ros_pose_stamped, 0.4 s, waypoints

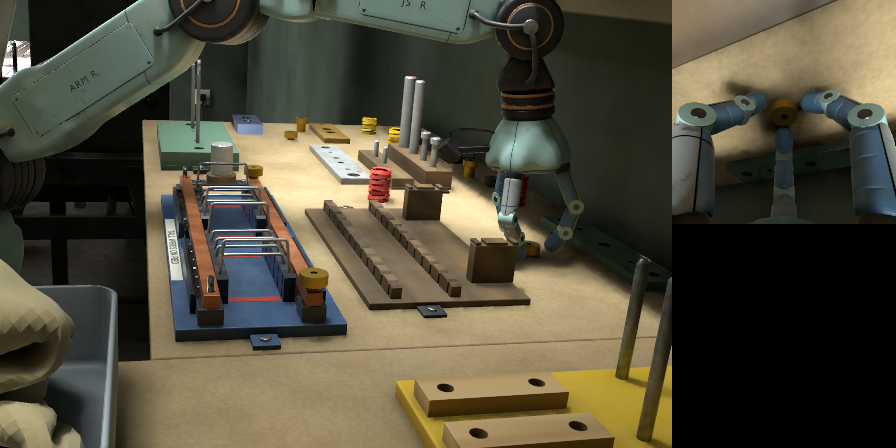R 629 -230 19, 13 -5 -99, 76 64 7, 36, tips 0 -26 146, 23 13 146, -22 13 147. Base. Camera 171 -1050 304, 25 92 -30, 97 -24 7
pose: {position: {x: 0.6288, y: -0.2297, z: 0.0191}, orientation: {x: 0.422, y: 0.904, z: 0.007, w: 0.071}}
gripper: {position: 0.0362}
thumb: {thumb_x: 0.0000, thumb_y: -0.0265, thumb_z: 0.1463}
index: {index_x: 0.0225, index_y: 0.0130, index_z: 0.1463}
middle: {middle_x: -0.0224, middle_y: 0.0130, middle_z: 0.1466}
base: {forward: 0.0000, left: 0.0000, turn_left: 0.000}

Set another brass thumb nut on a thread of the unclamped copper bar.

pose: {position: {x: 0.6283, y: -0.2292, z: 0.0190}, orientation: {x: 0.422, y: 0.904, z: 0.006, w: 0.071}}
gripper: {position: 0.0275}
thumb: {thumb_x: 0.0000, thumb_y: -0.0225, thumb_z: 0.1463}
index: {index_x: 0.0185, index_y: 0.0110, index_z: 0.1463}
middle: {middle_x: -0.0184, middle_y: 0.0100, middle_z: 0.1466}
base: {forward: 0.0000, left: -0.0002, turn_left: 0.000}
